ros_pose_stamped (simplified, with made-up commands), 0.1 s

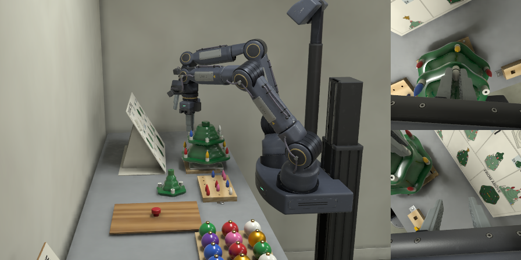R 485 -291 1063, 20 36 -91, 87 -50 0, 42. L 456 -118 1010, 0 0 -100, -50 -87 0, 11. Base. Camera 605 1850 1524, -8 -96 -26, -100 9 0
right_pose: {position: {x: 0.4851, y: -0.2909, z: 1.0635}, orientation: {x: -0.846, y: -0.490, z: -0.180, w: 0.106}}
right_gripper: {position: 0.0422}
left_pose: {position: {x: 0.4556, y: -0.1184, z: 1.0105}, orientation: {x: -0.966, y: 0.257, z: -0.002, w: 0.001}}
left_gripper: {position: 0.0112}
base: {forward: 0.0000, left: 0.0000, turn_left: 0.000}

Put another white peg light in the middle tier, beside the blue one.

right_pose: {position: {x: 0.4851, y: -0.2908, z: 1.0635}, orientation: {x: -0.846, y: -0.490, z: -0.180, w: 0.106}}
left_gripper: {position: 0.0242}
